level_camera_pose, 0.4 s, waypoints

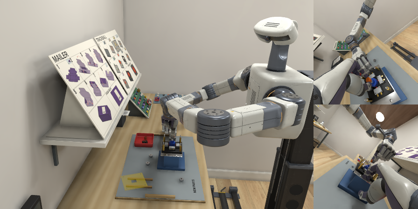R 94 647 1183, -5 81 -59, -5 -59 -80, 37, tips 15 21 125, 24 72 125, 6 74 126, -10 40 66, -21 39 60. L 87 568 1096, 0 100 0, -7 0 -100, 4, tips 15 -33 124, 16 -59 125, 7 -45 65, -10 -42 58, -22 -41 53. Base. Camera 1579, 1 36 93, 100 -2 0
R523662546495581441495441420037t500500500i500500500m500500500r500500500l500500500 L522642524500600500493500400004t500500500i500500500m500500500r500500500l500500500 B500500500

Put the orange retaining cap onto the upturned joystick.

R523664546496582443494443418022i500497500m500489498 L521645524501600500493500400000t501494498i501505499
